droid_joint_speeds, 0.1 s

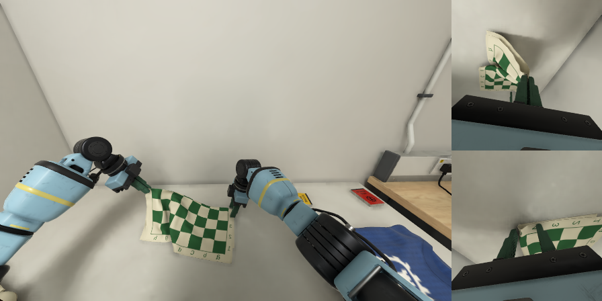R joints 97 -5 -48 30 56 -87 -66, 663 -29 875, 0 25 -97, -100 -4 -1, 39. L joints 88 39 -36 77 75 -95 -67, 635 291 1006, 25 -40 -88, 96 3 26, 2. Torso joints 426. Base. Head 0 25. Camera 196 0 1367, 91 0 -42, 0 -100 0

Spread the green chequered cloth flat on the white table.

[-0.01, -0.01, 0.00, -0.04, -0.01, 0.03, -0.02, 0.65, 0.00, 0.00, 0.00, 0.00, 0.00, 0.00, 0.00, 0.99, 0.000, 0.000, 0.000, 0.00, 0.00, 0.00]
